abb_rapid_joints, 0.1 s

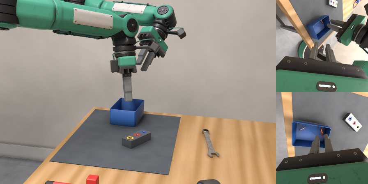R joints 88 -14 -103 43 -94 83 35, 708 125 82, 14 -16 -98, 37 -90 21, 15. L joints 78 39 -77 53 126 -92 -18, 713 276 150, -22 -70 -68, -43 -56 71, 22. Torso joints 614. Camera 989 -940 424, -22 93 -28, 97 24 3
T_ROB_R: MoveAbsJ [87.7,-14.0,-103.5,42.5,-94.4,82.8,35.2], vmax, fine, tool0;
T_ROB_R: g_MoveTo 15.2;
T_ROB_L: MoveAbsJ [77.9,38.8,-76.8,52.9,126.2,-91.7,-17.9], vmax, fine, tool0;
T_ROB_L: g_MoveTo 22.4;
Set_torso [614.2];

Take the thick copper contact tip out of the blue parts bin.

T_ROB_R: MoveAbsJ [87.1,-13.8,-103.2,42.1,-94.2,82.1,34.6], vmax, fine, tool0;
